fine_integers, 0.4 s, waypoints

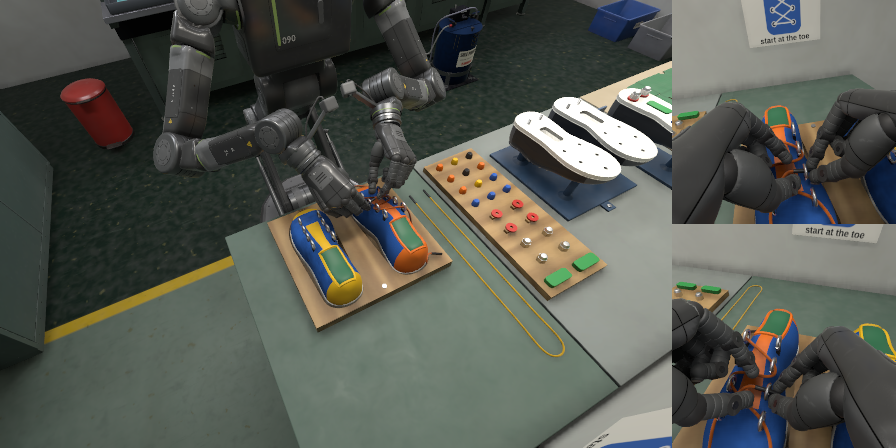R 545 -80 81, 15 56 -82, 99 -9 12, 0, tips 15 38 124, 17 53 126, 7 45 66, -10 42 58, -21 41 53. L 537 -44 96, 32 -54 -78, -95 -13 -30, 4, tips 15 -33 124, 16 -61 125, 6 -43 74, -10 -41 63, -22 -39 58. Base. Camera 928 -312 604, -56 24 -80, 45 89 -4
54468,-7958,8052,-19750,-18802,-7394,0,1510,3773,12440,1651,5344,12580,651,4478,6592,-962,4173,5832,-2147,4080,5320,53692,-4394,9601,20312,-19425,9493,410,1469,-3289,12433,1571,-6050,12548,588,-4346,7446,-1034,-4058,6324,-2170,-3904,5781,0,0,0

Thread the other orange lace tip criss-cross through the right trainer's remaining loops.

54334,-10032,8084,-22178,-20320,-7570,0,1590,4420,12196,1747,4727,12295,652,4427,6626,-965,4182,5802,-2098,3999,5406,53693,-4909,12220,21490,-20065,7006,366,1471,-3377,12437,1542,-6073,12534,620,-4318,7409,-1034,-4059,6517,-2142,-3895,5900,-2,-2,0
